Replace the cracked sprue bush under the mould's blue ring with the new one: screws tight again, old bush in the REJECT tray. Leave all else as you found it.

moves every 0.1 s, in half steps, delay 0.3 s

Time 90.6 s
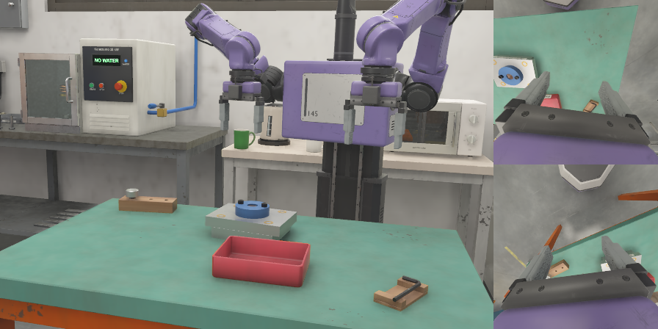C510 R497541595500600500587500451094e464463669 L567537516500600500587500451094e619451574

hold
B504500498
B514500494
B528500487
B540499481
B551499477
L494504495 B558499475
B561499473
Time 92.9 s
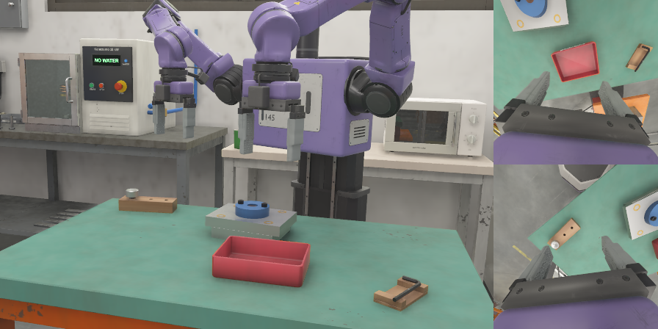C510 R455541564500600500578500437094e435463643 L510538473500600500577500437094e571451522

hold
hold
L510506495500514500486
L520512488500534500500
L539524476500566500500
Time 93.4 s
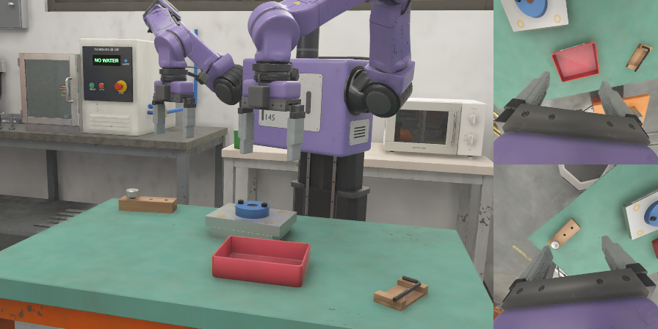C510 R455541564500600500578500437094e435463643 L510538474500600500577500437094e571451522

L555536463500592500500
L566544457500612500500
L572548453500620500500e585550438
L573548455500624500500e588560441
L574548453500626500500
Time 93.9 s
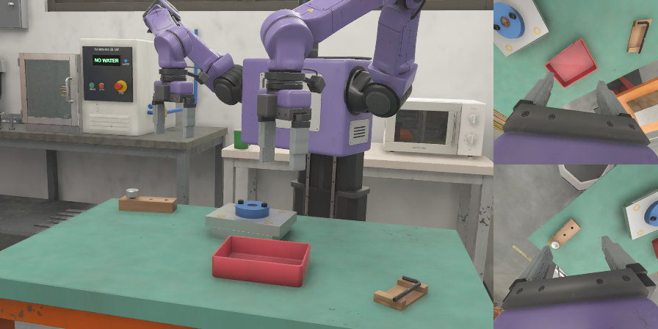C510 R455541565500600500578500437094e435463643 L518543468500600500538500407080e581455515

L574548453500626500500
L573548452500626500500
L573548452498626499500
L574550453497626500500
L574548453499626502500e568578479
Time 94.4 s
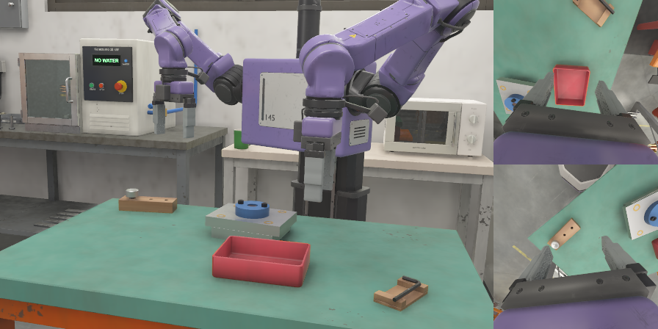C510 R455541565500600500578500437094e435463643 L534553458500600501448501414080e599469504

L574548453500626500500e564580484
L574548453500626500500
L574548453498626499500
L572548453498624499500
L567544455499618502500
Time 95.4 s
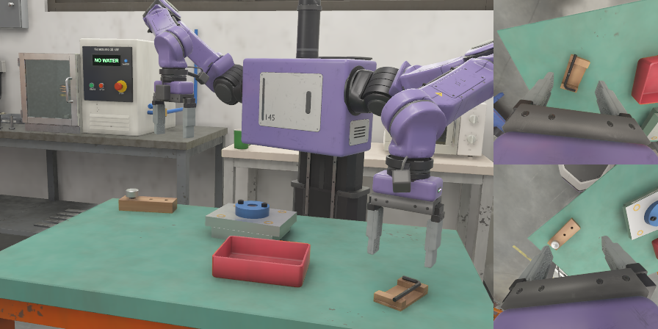C510 R455541564500600500578500437094e435463643 L564573440500600501423500564080e619495499

hold
hold
L500512500500500500460
L500524500499500502460
L500538500499500502460
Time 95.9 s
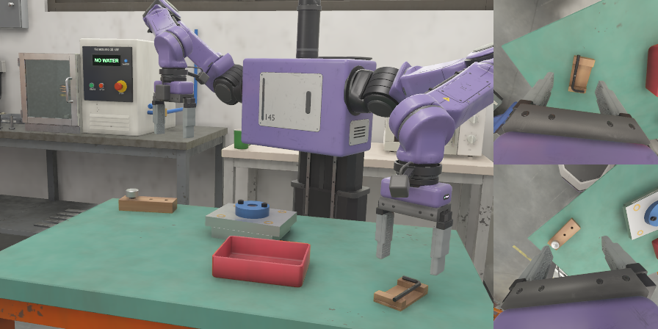C510 R455541565500600500578500437094e435463643 L565573439500600501429500570080e619496499

L500544500500500500484
L501546498
L500544500
L502538501
L500532500497498500500
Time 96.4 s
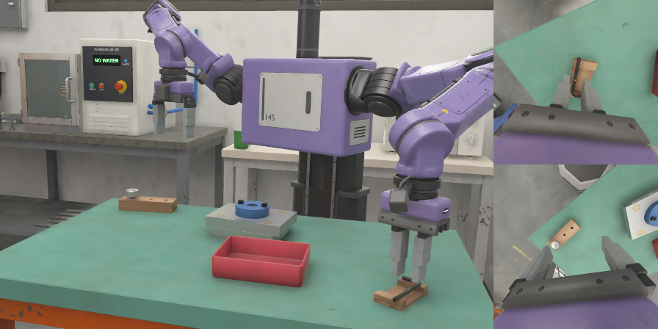C510 R455541565500600500578500437094e435463643 L565581439500600500429500570024e617497498

L500520500
L500510500
L500502500500500500500
hold
L500500500500500500476
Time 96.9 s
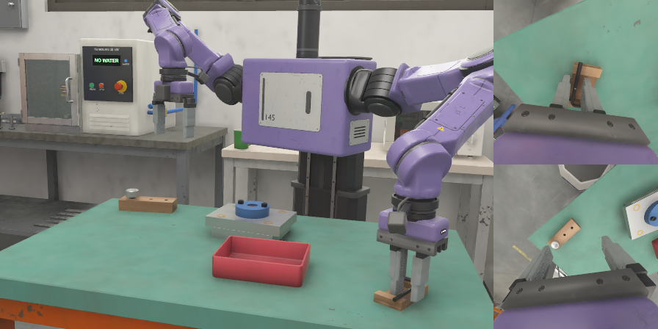C510 R455541565500600500578500437094e435463643 L565587439500600499428500569024e616498497

hold
hold
hold
hold
hold
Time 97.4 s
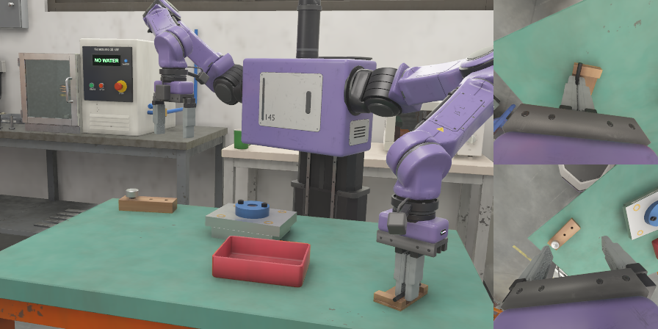C510 R455541565500600500578500437094e435463643 L565587439500600500428500569005e616498497

L502482501
L502462501
L497424503502498501500e522490514
L491396513503488503500
L472392542508460506500
L450408573515430510500
L431440602521406513500
R501500498500500500460 L420464616526392512500
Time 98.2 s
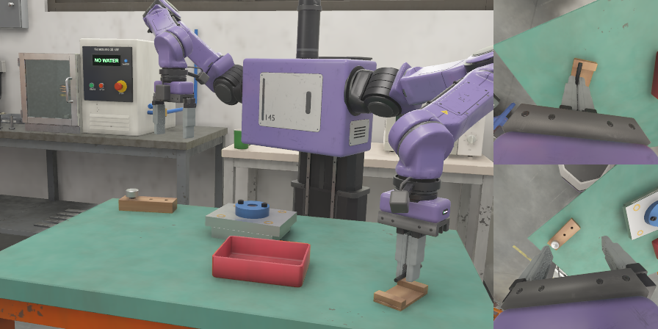C510 R455541564500600500578500437094e435463643 L564574440499600500425499566005e621496500

R508502491495500496460 L416480623533384510500
R518504479492500491460 L415484624538382508500e506486508
R538510456483500480472 L416486626541382504500e505486507
R557514433475500471500 L416484626546384502500
R575516412466500460500 L415484624548386499500
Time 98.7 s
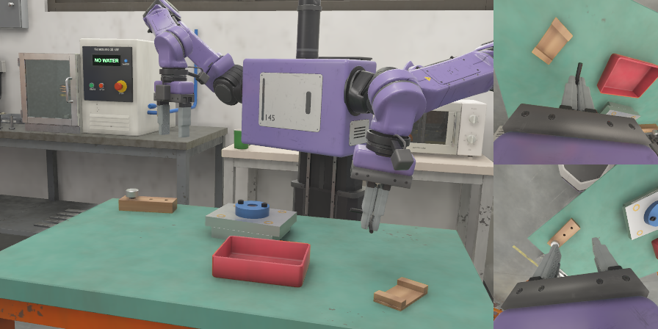C510 R456541564501600499578498437054e435463643 L549563462486598511401486499005e624492503

R584518398461500453500e463552460 L415484624552388497500
R589518392458500451500e461562453 L415484624556390493500
R591516391458500451500e462568449 L415484624559390490500
R586512397459502452500 L416484626564392486500
R578510409464502456500 L416484626567396483500
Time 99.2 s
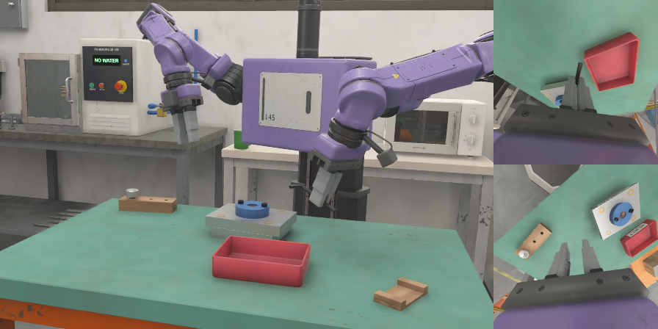C510 R470545548526594479573467441026e429471635 L531560488470592524436500423005e622486504

R557506430470502467500 L418482624569398480500
R537504453480500477500 L416482623571402479500
R519502474488500487500 L420482618572408477500
R509500489 L428484609569418478500
L443488585557436483500
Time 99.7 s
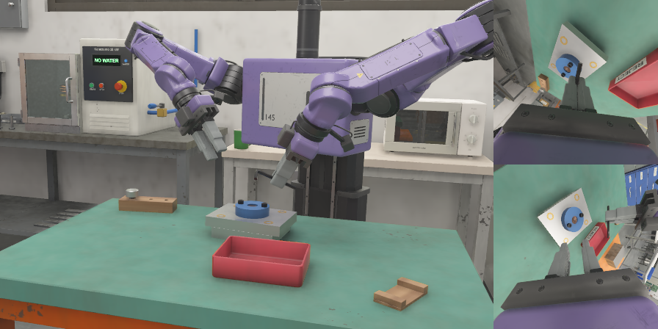C510 R486547529552575458558433453026e424483625 L513557514456582536509544411005e610473505

L461492558540456487500
L480496533525474492500
hold
L496498505
hold
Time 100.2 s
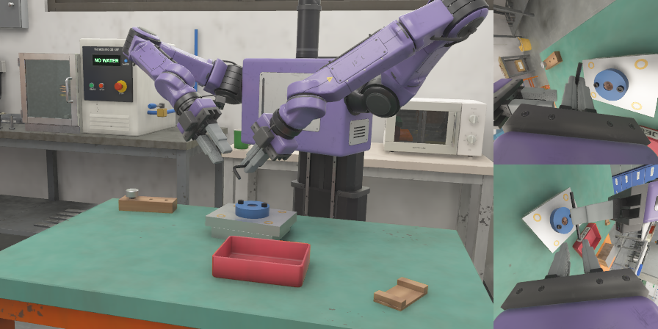C510 R488547526555571455555429455026e424484624 L499554533446572544553569451005e599468504

hold
hold
R507508495
R515518489
R523528483
R527532478
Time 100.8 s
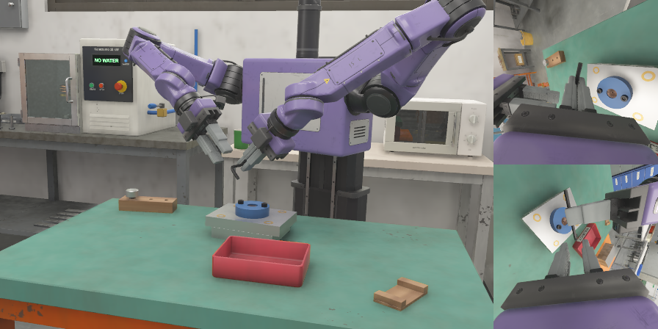C510 R488547526555571455555429455026e424484624 L499554534445571545555571455005e599468504

R525532480
R521526481
R515518489 L502500501
R507508495
hold
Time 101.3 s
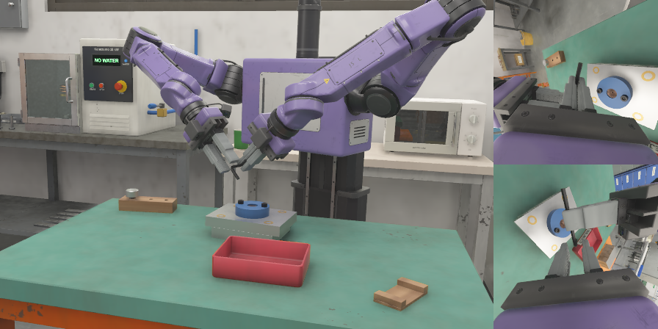C510 R493553523555571455555429455026e426485616 L499554534445571545555571455005e599468504

hold
R500500500499500502474
hold
R500500500
hold
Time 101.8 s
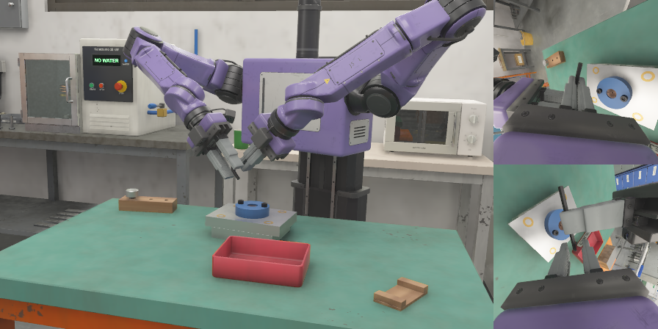C510 R494555522555571455555429455024e427485615 L499554534445571545555571455005e599468504

hold
hold
L500500500500500500519
hold
hold
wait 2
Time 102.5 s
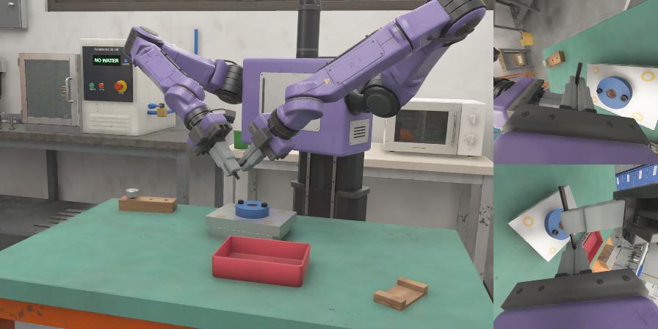C510 R494555521554571455555429456005e427485615 L499554534445571545555571455024e599468504

hold
L505494497
L513482490
L527468468497500497500
L539458439494500495500e554490526
R503500500502498504500 L542464404488500487500e543486526
R510502498507496511500 L539484378483500477500
R521506494512492523500e538460459 L531504359478500471500
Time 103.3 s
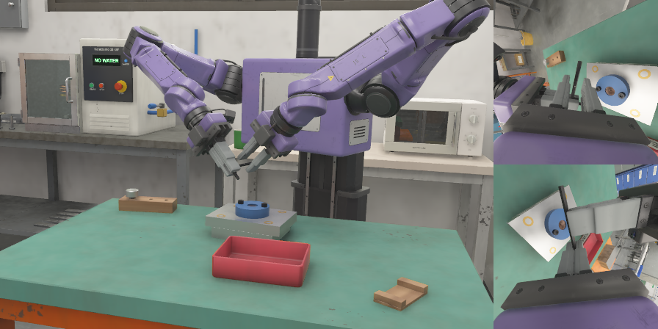C510 R494555521555571455555429456005e427485615 L502550531446571544555570455024e605467507

R532510493518488537500 L528514350476500469500
R541514493525484548500 L528516347473500469500
R546514492530482554500 L529516346473500469500
R549516492533480554500 L531516347473500469500
R546518492534478555500e624472411 L528514347473500469500
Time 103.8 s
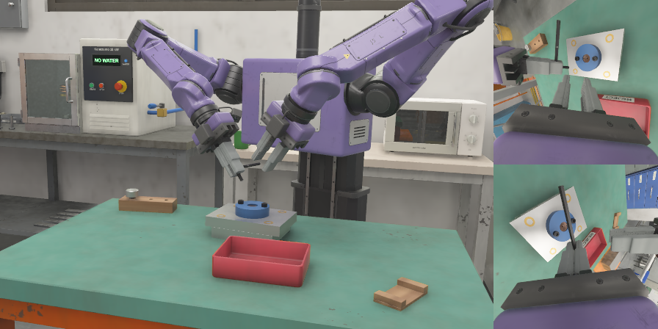C510 R498556521545581463567442454005e436475605 L509549504459585534566553447024e602463509

R542522494534478550500 L528514347472500468500
R538526496532480546500 L526514346472500468500
R529528496525484535500 L526512349473500469500
R520530498516490521500 L526512356473500469500
R508526499 L522510376477500475500
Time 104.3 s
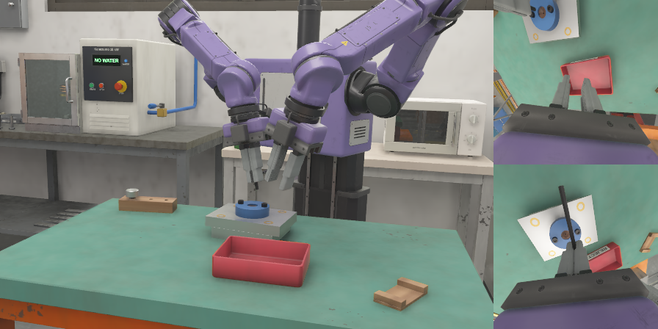C510 R508560519512599490589485458005e462469587 L516552472479596517575527439024e587463507

L514508407483500480500
L508504441488500487500
L505502470
hold
hold
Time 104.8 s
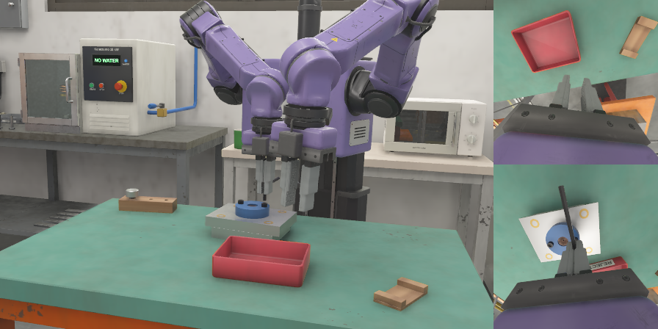C510 R511565519500600500593500462005e470472582 L521554445498600502577503437024e574470503

hold
hold
R499504502
R502508501
R502510501
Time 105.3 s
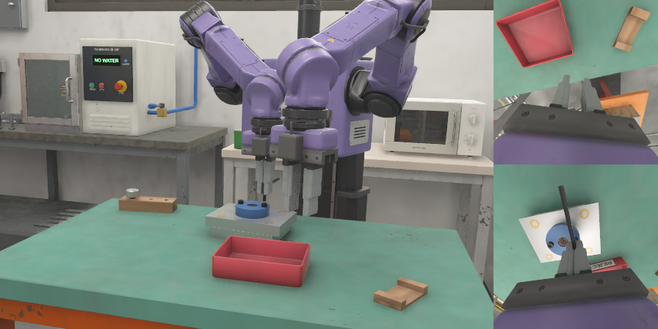C510 R511565519500600500593500462005e470472582 L521554443500600500577500437024e573470503

R500506500
R500504500
R502502501
hold
R499502504
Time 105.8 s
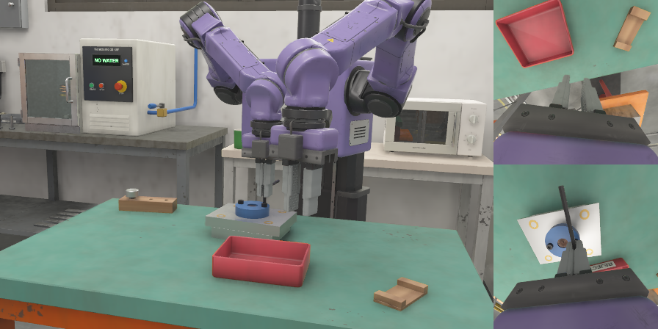C510 R511567519500600500593500462005e470472581 L521554443500600500577500437024e573470503

R500504503
R499506502
hold
hold
hold
R500500500502480501500
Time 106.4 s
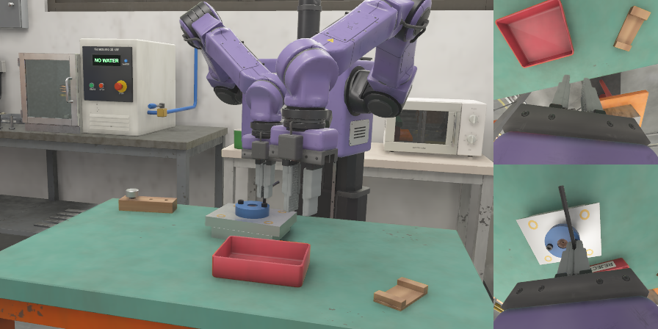C510 R511568519500600499593500462005e470473581 L521554443500600500577500437024e573470503

R500500500502460501500
R502500501500446500500e475520495
R500500503500446500500 Le505502497
R499500502500460500500
R499500502501476498540
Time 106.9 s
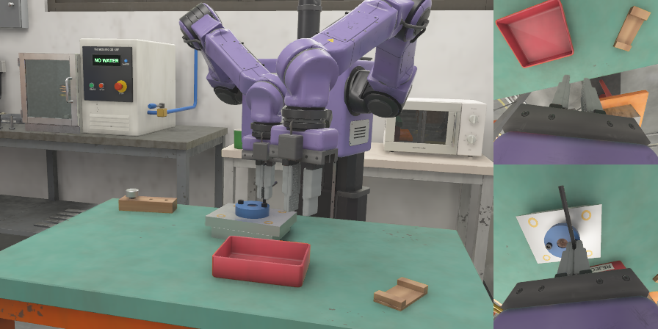C510 R511568519500600500597500475005e469474580 L521554443500600500577500437024e573470503

R499500502500488500540
R499500502500492500540
R500500500500496500540
R500500500500498500537
hold
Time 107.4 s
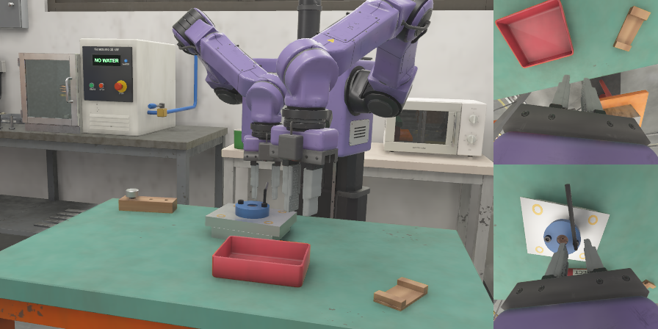C510 R511568519500600500600500498048e466476580 L521554443500600500577500437024e573470502

R502500501
hold
hold
hold
hold
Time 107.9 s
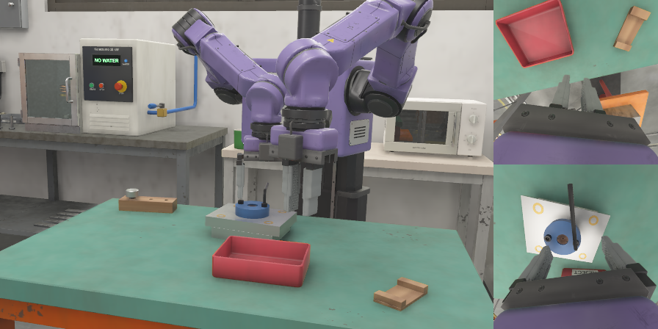C510 R511568519500600500600500500094e466476580 L521554443500600500577500437024e573470502

hold
hold
hold
hold
hold
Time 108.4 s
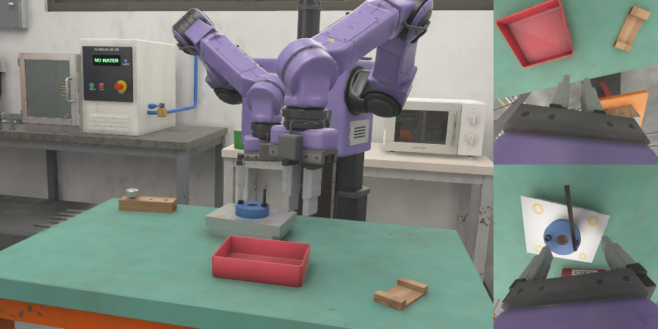C510 R511568519500600500600500500094e466476580 L521554443500600500577500437024e573470502

R495498543500504500500
R480498582500506500500
R433498603500510500500e434452568
R385498588500512500500e413468581
R359498514501514498500e419502555
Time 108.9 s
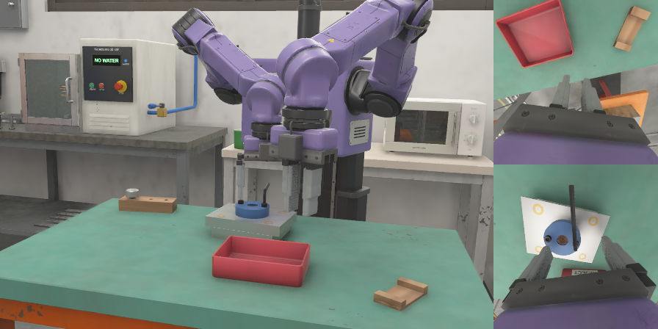C510 R511568522500600500600500499094e464473583 L521554442500600500577500437024e573470502

R366500433503514500500e452538507
R422502360503516500500e508566444
R492502330502516501500e564578407
R579500365500514503500e599560406
R638498431499514502500
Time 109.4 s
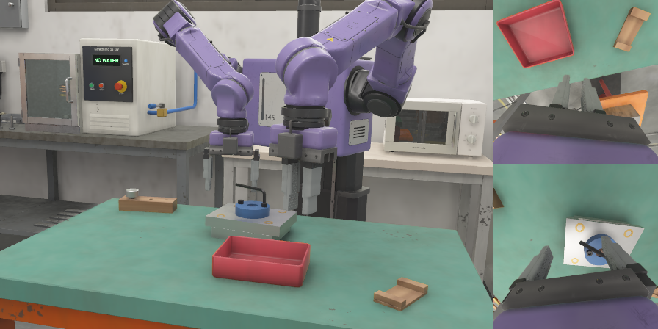C510 R487567527501600500599499490094e451475590 L521554443500600500577500437024e573470502

R655496535497514500500
R630496619497514500500e538426527
R553498672497514500500e484404568
R476498679500514500500e445410592
R400498623501516498500e418442590
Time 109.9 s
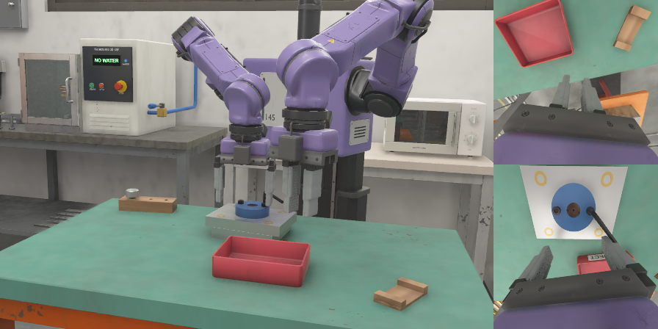C510 R506568511500600501598500479094e469476579 L522554442500600500577500437024e573470502

R356498545501514498500e412486569
R360500446501514498500e437532515
R396502372503514500500e480564459
R476502340502516501500e539576415
R558502352502514501500e585568404
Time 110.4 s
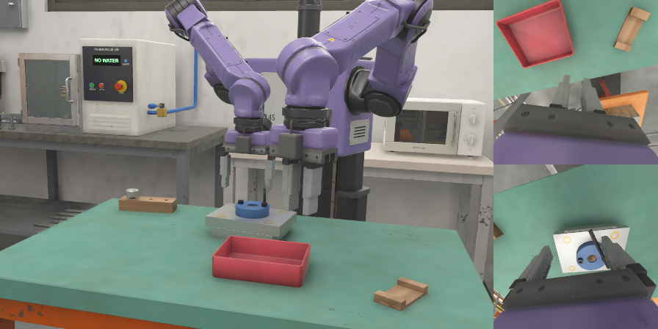C510 R494567536500600499595500468094e454467594 L521554443500600500577500437024e573470502

R630500425499514502500e601530431
R664496511497514500500e591484470
R640496604497514500500e556434521
R585498665497514500500e517406560
R494498671500516500500e470410585
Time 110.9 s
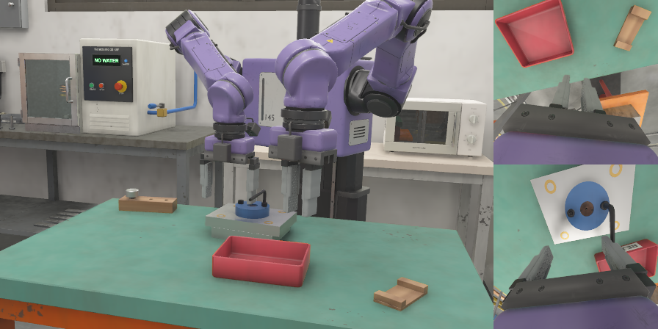C510 R499568510500600501591501458094e468477579 L521554442500600500577500437024e573470502

R416498639501516498500e433434590
R361498552501514498500e414478566
R347500467501514498500e421522527
R386502384503514500500e462558468
R449502344502514501500e512576424
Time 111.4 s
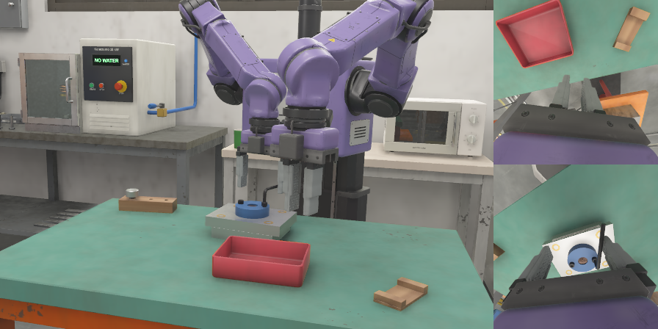C510 R504567539500600499585500448094e462461594 L522554443500600500577500437024e573470502

R544502356502514501500e565566408
R620500405499514502500e598542423
R664498498499514502500e598492465
R663496584497514500500e582448509
R601498650497514500500e540416552
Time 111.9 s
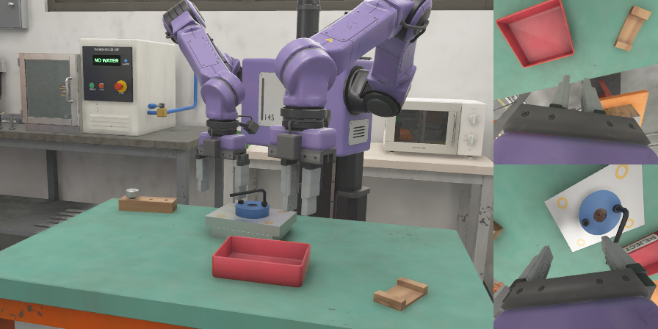C510 R492567515500600501580501439094e465473582 L521554442500600500577500437024e573470502

R521500673500516500500e495410580
R428500636501516498500e447432586
R367498573501514498500e416466573
R345498478501514498500e414512529
R364500400501514498500e437550481
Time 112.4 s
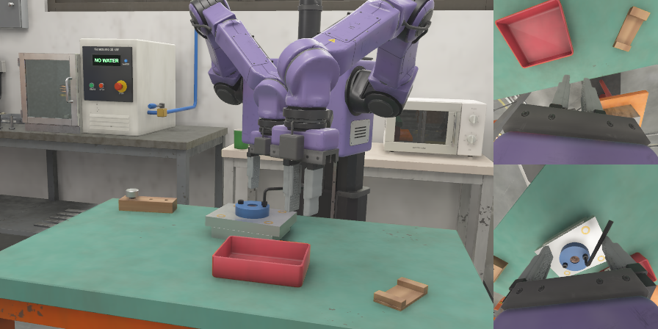C510 R513567536499600500572500431094e472459592 L522554443500600500577500437024e573470502

R436502353503516500500e493570434
R519502348502514501500e547572411
R611500400500514503500e588546422
R665498470499514502500e590520450
R661498551497514500500e569480493
